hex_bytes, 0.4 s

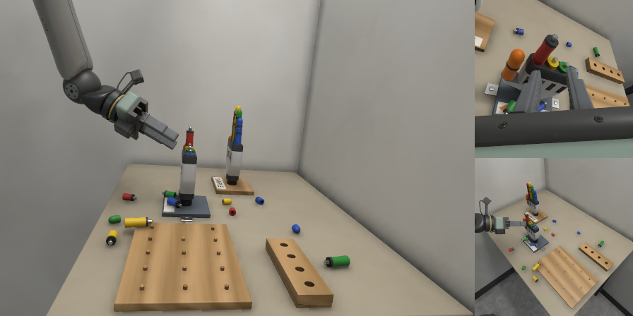R -132 132 765, 90 42 -9, 18 -56 -80, 30. Base. Camera 281, 2 20 98, 100 -10 0

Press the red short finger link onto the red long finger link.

7147D57C9BB38AE2F4BA4800800800
